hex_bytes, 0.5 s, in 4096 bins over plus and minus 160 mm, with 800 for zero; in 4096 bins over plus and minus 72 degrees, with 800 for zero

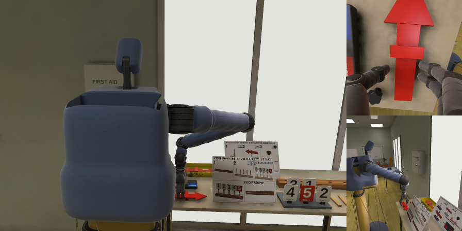R 55 1011 1775, 0 100 0, 2 0 -100, 67, tips 0 -46 176, 15 44 178, -15 45 178. Base. Camera 1040, 0 25 97, 100 -1 0

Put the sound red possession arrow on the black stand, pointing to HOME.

8057FD8468008008009D58008447FF8007BB7FF8007BB7FF800800800
